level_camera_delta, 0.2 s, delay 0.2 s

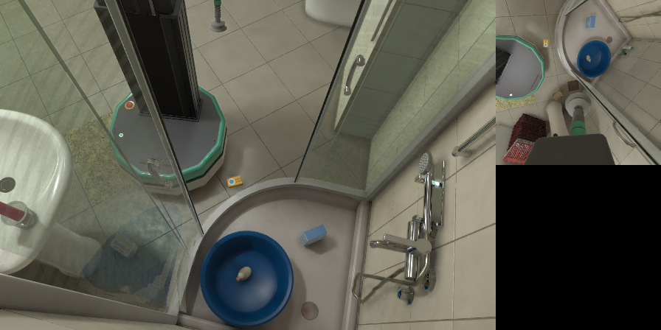R -58 731 693, -2 94 -35, 49 -30 -82, 40. Camera 1834, 2 92 40, 100 -2 0

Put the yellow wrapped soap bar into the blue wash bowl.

R506520500498536494500
